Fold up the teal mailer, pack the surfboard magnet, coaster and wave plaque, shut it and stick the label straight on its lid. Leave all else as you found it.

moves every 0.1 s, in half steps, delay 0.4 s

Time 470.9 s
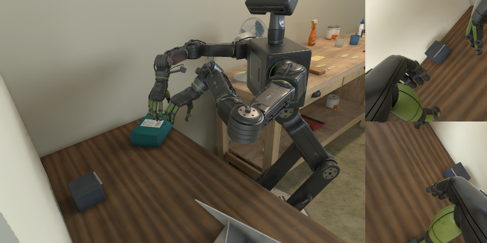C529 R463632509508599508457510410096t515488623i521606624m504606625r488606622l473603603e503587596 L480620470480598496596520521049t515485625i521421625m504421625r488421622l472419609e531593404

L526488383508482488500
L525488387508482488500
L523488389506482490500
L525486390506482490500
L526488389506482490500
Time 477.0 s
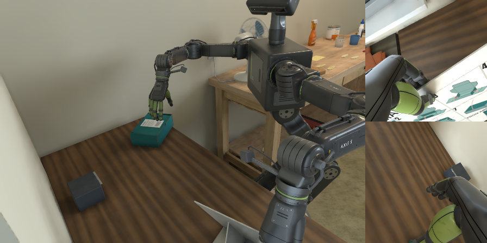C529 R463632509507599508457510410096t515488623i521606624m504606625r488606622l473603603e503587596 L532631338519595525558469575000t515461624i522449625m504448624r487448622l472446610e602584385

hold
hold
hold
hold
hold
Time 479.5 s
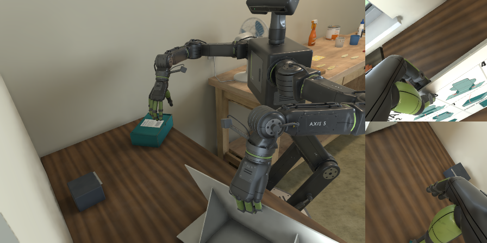C529 R463632509507599508457510410096t515488623i521606624m504606625r488606622l473603603e503587596 L523627368522595521569470566000t516461624i524449626m505448624r488448622l474447609e605583386

L473498587502514501500
L473498587502512501500
L475496589500512500500
L473496587500514500500
L477498577501512498500
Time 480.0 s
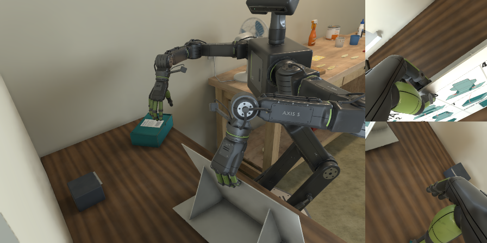C529 R463632509507599508457510410096t515488623i521606624m504606625r488606622l473603603e503587596 L515627391525595518576469557000t516461624i524449626m505448624r488448622l474447609e598584384

L481500565501510498500
L487502549502506501500i496516493l499500500
L493506536502504501500
L496508523500504500500i497515493
L498510514t505477490i502512495l501501499
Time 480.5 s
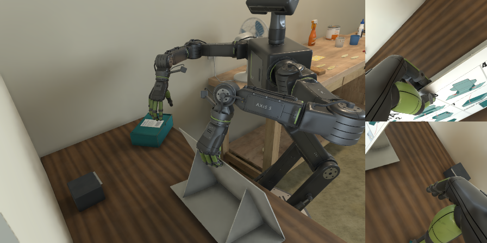C529 R463632509507599508457510410096t515488623i521606624m504606625r488606622l473603603e503587596 L508627413527595515582469548000t516461624i524449626m505448624r488448622l474447609e583587383

L501508508
L502506504t503477490i497516493m500505497l500501500
Li498516493l499500500
Li500515494
Li503512495l500501500
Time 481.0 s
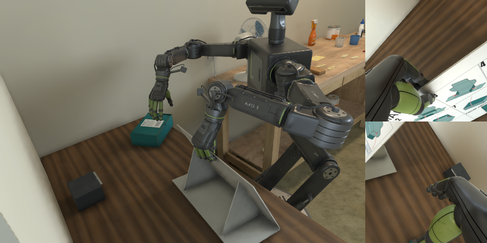C529 R463632509507599508457510410096t515488623i521606624m504606625r488606622l473603603e503587596 L505630421527595514585469544000t515461624i523449626m505448624r488448622l473447609e577588383

hold
L503498503t501483494i499511496m500504498r500502499l500501500
L503500503t500494498i500504499m500501499r500501500l500500499
L503502503t500501500i500499500m500499500r500499500l500498500
L503502503t500503500i499495501m500497500r500497500l500497500
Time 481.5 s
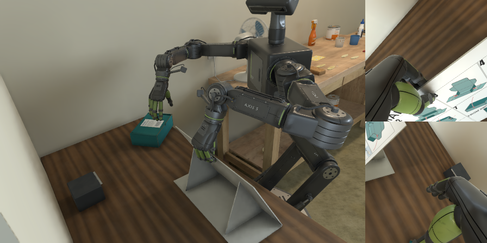C529 R463632509507599508457510410096t515488623i521606624m504606625r488606622l473603603e503587596 L505631422527595514585469544000t516461624i521448626m504448624r488448622l472447609e577588383

Lt500505500i500493501m500495500r500495500l500494500
L502500501t500517500i500481499m500483501r500486500l500483500
Lt500528500i500472499m500478501r500476500l500474501
L497490500t499534500i500470499m500467501r500464500l500471500
L494482498t499523500i501477499l499477497
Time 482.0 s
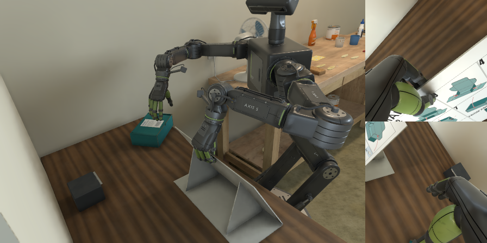C529 R463632509507599508457510410096t515488623i521606624m504606625r488606622l473603603e503587596 L505631422527595514584469544002t516463624i520446626m504446624r488447622l472445609e577588383

L488470495m500484500r500485499l500487497
L482454490r500495499l501494498
L470428485
L464410480
L467410483
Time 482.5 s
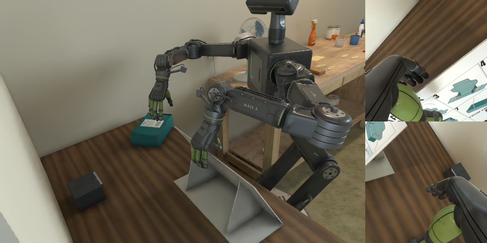C529 R463632509507599508457510410096t515488623i521606624m504606625r488606622l473603603e503587596 L504629421527595514584469544075t515499625i521409626m504410626r487408622l472409609e575589384

L476424488
L490456494e481484507
R503498503 L498484499
hold
hold
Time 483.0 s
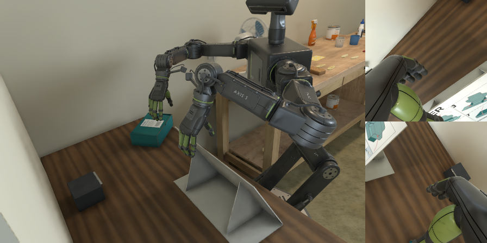C529 R463632509507599508457510410096t515488623i521606624m504606625r488606622l473603603e503587596 L496612417527595514584469544079t515501624i521406625m504406626r487405621l473406607e566588385

hold
hold
hold
hold
hold
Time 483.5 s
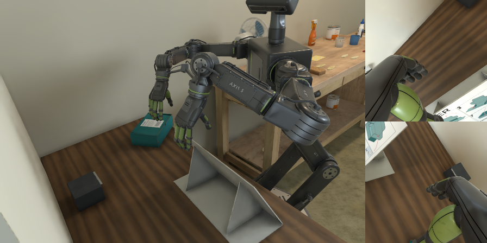C529 R463632509507599508457510410096t515488623i521606624m504606625r488606622l473603603e503587596 L495606415527595514584469544079t515501624i521406625m504406625r487405621l473406607e563585386

hold
hold
hold
hold
hold
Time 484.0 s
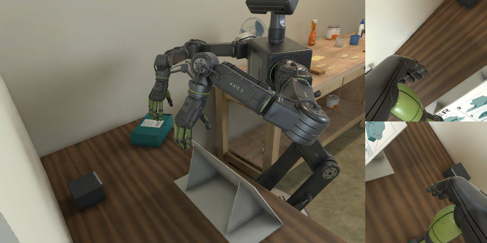C529 R463632509507599508457510410096t515488623i521606624m504606625r488606622l473603603e503587596 L494606415527595514584469544079t515501624i521406625m504406625r487405621l473406607e563585386

hold
hold
hold
hold
hold
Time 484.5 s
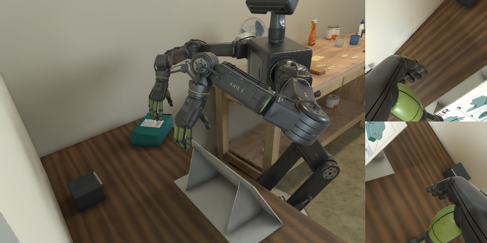C529 R463632509507599508457510410096t515488623i521606624m504606625r488606622l473603603e503587596 L494606415527595514584469544079t515501624i521406625m504406625r487405621l473406607e563585386

done
